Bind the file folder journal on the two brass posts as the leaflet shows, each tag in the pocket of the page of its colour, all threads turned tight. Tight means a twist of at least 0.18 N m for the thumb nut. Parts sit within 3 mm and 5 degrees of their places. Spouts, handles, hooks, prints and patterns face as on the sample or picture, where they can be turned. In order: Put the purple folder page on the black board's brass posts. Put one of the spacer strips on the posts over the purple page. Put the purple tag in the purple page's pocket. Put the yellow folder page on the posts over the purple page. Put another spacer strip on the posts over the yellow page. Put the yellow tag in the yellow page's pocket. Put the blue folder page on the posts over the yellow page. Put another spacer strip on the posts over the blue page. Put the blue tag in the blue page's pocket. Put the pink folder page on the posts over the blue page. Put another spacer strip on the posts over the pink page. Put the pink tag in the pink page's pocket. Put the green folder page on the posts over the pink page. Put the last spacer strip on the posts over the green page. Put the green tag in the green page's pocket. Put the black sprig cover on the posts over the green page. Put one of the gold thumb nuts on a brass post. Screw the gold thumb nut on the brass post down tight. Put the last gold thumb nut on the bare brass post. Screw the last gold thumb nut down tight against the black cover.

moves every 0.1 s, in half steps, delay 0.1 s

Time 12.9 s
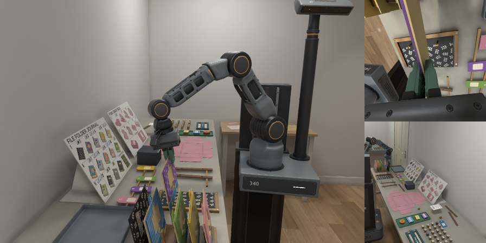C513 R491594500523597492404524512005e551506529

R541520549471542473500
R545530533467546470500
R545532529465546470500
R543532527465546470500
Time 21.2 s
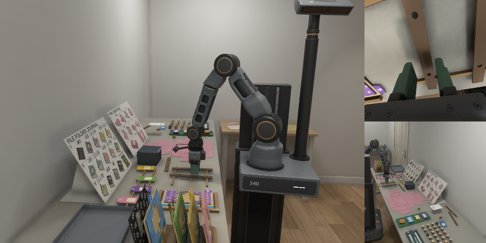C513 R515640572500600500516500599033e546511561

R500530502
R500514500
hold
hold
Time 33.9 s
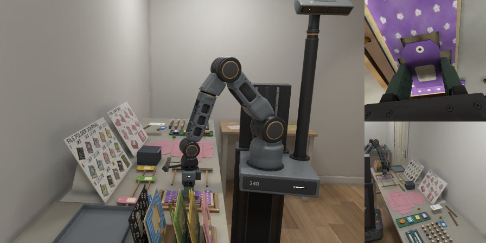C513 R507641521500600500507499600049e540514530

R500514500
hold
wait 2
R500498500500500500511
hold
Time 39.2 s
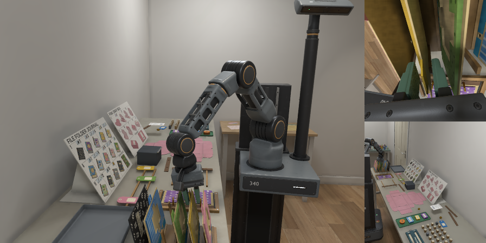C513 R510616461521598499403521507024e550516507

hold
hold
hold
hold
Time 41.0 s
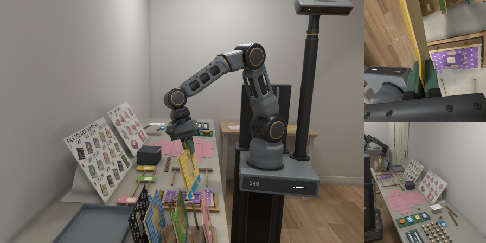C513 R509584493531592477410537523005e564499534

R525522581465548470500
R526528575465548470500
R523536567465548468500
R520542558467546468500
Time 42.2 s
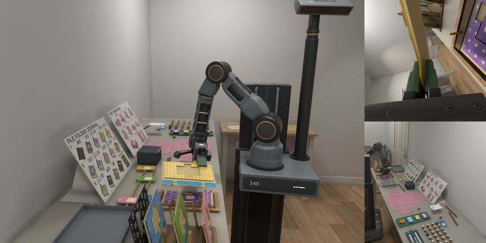C513 R521616526500522402494597522005e536523569

R503520506493512493500
hold
R500500500500500500500
hold
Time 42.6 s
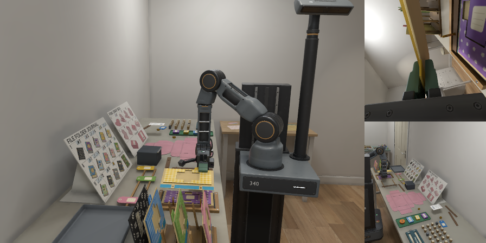C513 R522620528493517402501599517005e534527572

R500500500
R500510500
R500522500
R500532500500498500500
R500536500
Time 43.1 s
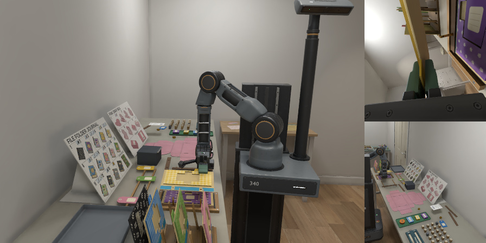C513 R522623528494517402500599517005e532531573

R500532500
R500524500
R500520500
R500518500
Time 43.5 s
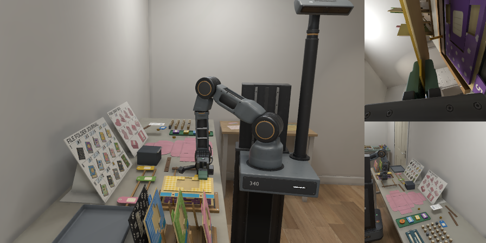C513 R522629528494517402500599517005e529536575

hold
R500504500
hold
hold
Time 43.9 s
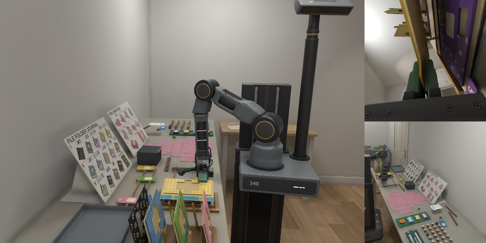C513 R522631528494517402500599517005e528538575

R498502500504500500500
R498504498508500501500
R500508496514500500500
R500510496518500500500
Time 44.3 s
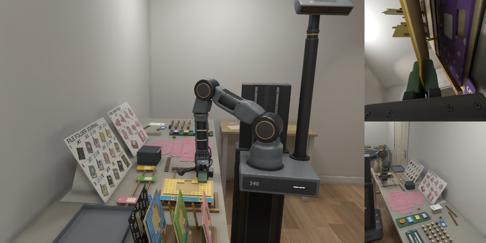C513 R522632527494521402500598521005e529536574

R500510496516500500500
R500506496510500499500
R500502498506500499500
R500500500
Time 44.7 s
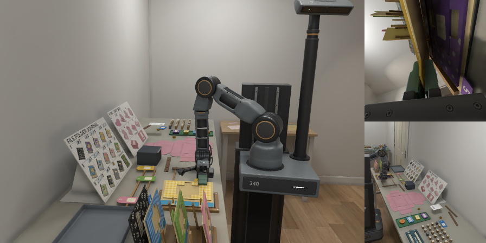C513 R522634527494531405501595531005e529533572

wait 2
R500500500500500500540
R500500500500500500540
R500500500500500502540
R500500500500500502540
R500500500500500500540
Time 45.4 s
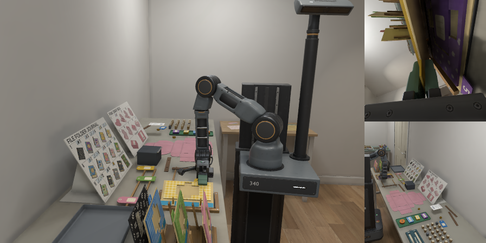C513 R522634527494531405500595531007e529533572

R500500500500500500540
R500500500500500500534
hold
hold
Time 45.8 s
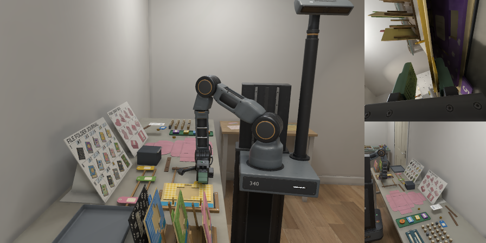C513 R522634527494531405501595531043e529533572

hold
hold
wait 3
R502498518
R502496538
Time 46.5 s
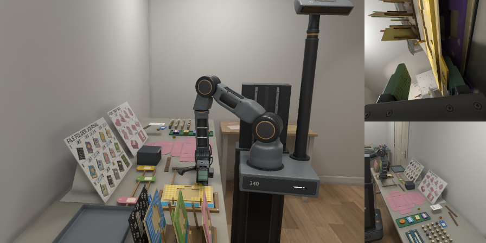C513 R522634527495531405501595531054e530533573

R504494557
R503490565502500500478
R500482574518500498500
R497478582537500496500
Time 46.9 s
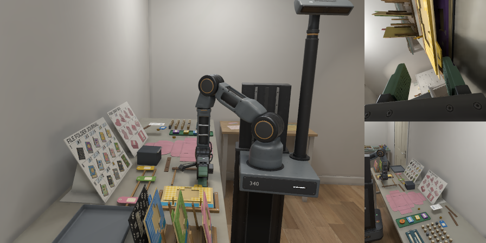C513 R522632540494533406501594533054e537529580

R495488588553500496500
R492504594563500497500
R490510595567500495500
R492510598569500495500
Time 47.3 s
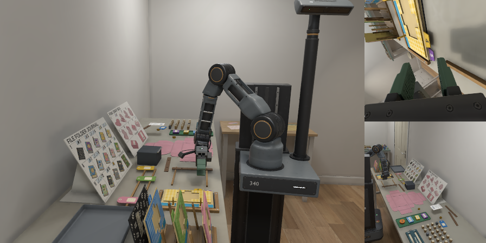C513 R521630559495567426504574567032e548516577

R492508598569500495500
R491506602569500495500
R489506601567500495500
R490504595565500495500
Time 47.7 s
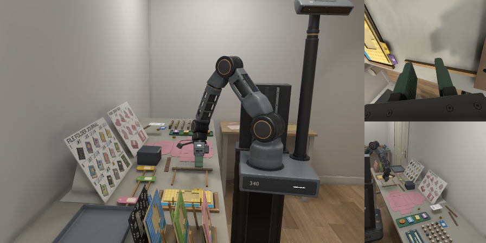C513 R519632580498594466506534594032e553510572

R492500576553500498500
R492500551536500498500
R495500526520500498500
R497500508
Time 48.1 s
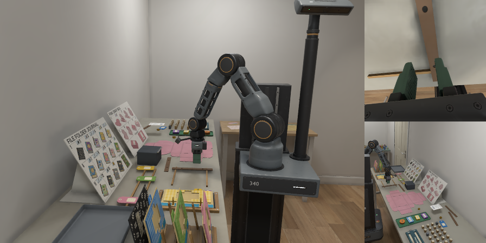C513 R518632595500600498507502600032e553509570

hold
hold
hold
hold
R502500498
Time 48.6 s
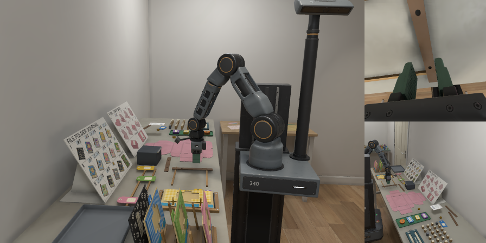C513 R518632595500600500507500600032e553509570

hold
hold
hold
R500512502
R500526504
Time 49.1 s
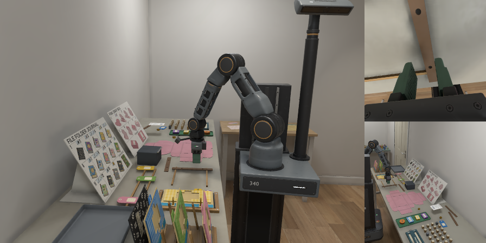C513 R518632595500600500507500600032e553510570

R499540506500498500500
R497544506
R498538504
R500528502
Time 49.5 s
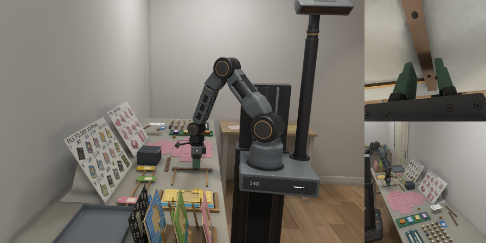C513 R518641596500600500506500600032e548515574

R502516500
hold
hold
R500498500500500500480
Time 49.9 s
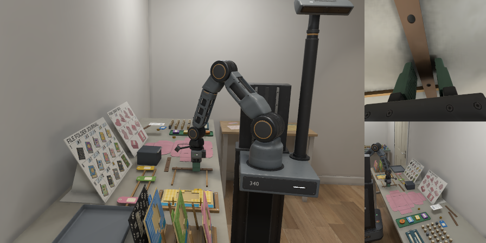C513 R518644596500600500506500600032e546517575

hold
hold
hold
hold
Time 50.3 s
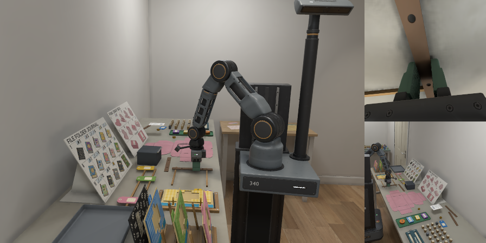C513 R518643596500600500506500600021e547516575

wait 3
R498482498
R497464488
R497464453
R495474419
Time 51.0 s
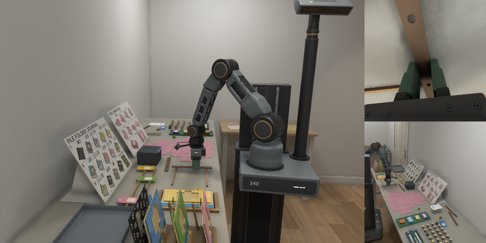C513 R517639594500600500506500600021e549512570

R493484399
R491490392
R492492390
R492492390
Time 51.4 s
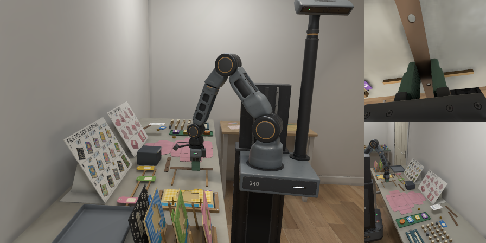C513 R516635572500600500506500600021e549508557

R492492390500502500500
R490492390
R490492390
R492492390
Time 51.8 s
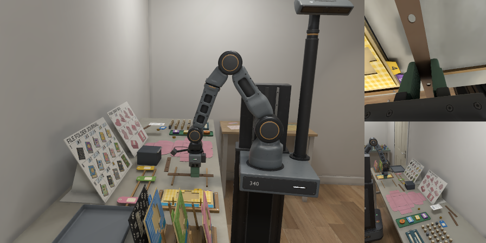C513 R514634549500600501507499600021e549506544

R490490390
R490490390498502500500
R490492390
R491494396
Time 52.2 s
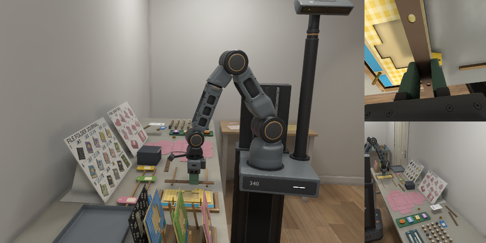C513 R512632526501600501507499600021e550506532

R493494419
R494496443
R495498471
R499500490
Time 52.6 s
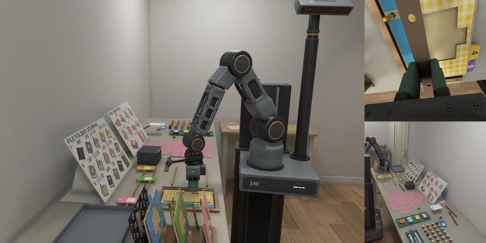C513 R511630510501600500507500600021e550507526

hold
hold
R497502490
R496502479
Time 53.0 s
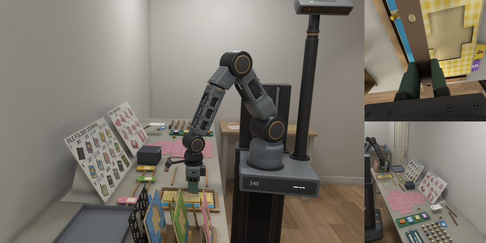C513 R511631509501600500507500600021e550508526

R495504469
R498506466500498500500
R498512478
R499516492
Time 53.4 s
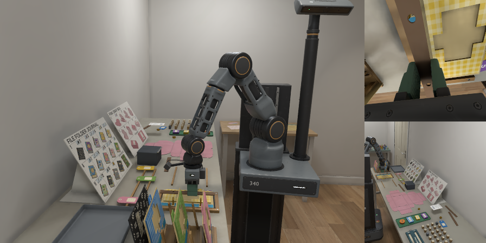C513 R510632503501600500507500600021e549509522

R500518500
R500518500
R500512500
hold
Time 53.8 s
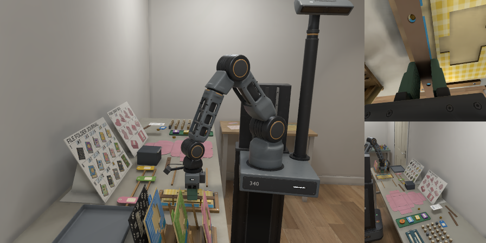C513 R510635503501600500507500600021e547511521

hold
hold
R500512500504500500500
R498522500506500501500
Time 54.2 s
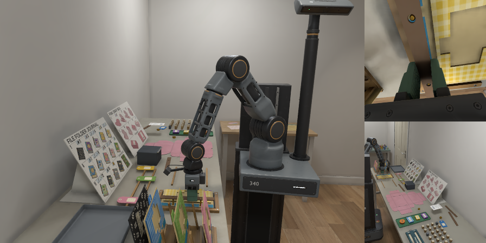C513 R510637503501600501507499600021e546512521

R498528500508500499500
R500526500508500499500
R500516500506500501500
hold
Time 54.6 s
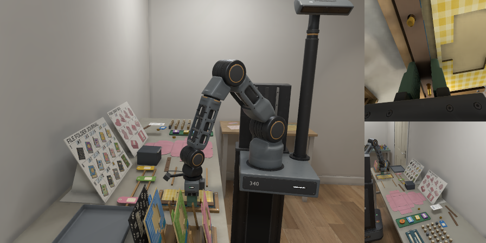C513 R510642503501600506507494600021e543516517

R500500500
hold
R500500500500500500510
R500500500500500500509
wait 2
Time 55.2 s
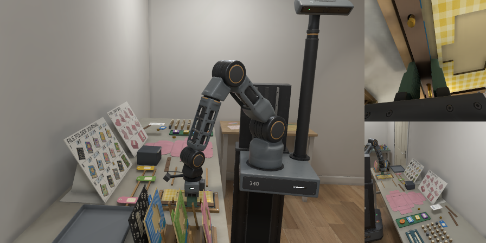C513 R510642503501600506507494600021e543516517

hold
hold
hold
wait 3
R500478500
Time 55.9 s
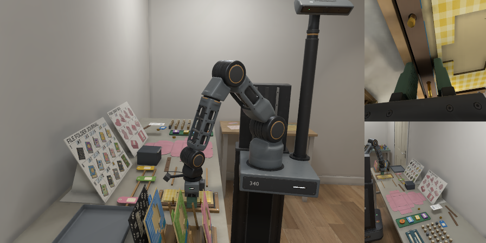C513 R510642503501600506507494600030e543516517

R497458506500500500531
R480452532
R461462562
R445478583498500500500
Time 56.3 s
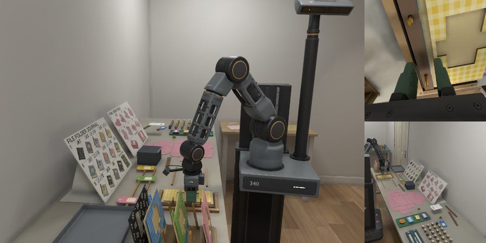C513 R507634507500600506507494600030e546511524

R442494592
R440500594498500500500
R440500594
R439500596
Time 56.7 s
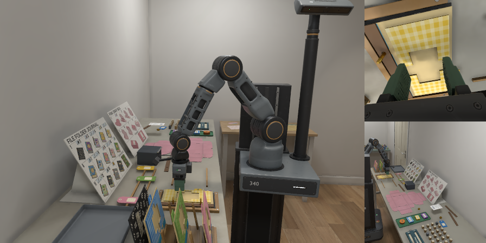C513 R495632527501600504507496600061e541512535

R440502594498500500500
R437502596
R437500596
R438500594500500502500
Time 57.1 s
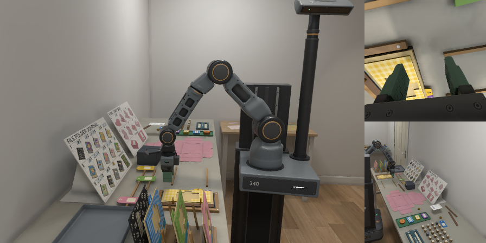C513 R481632547501600503507497600061e535518546

R438500594
R438500594498500502500
R440500594
R439502596
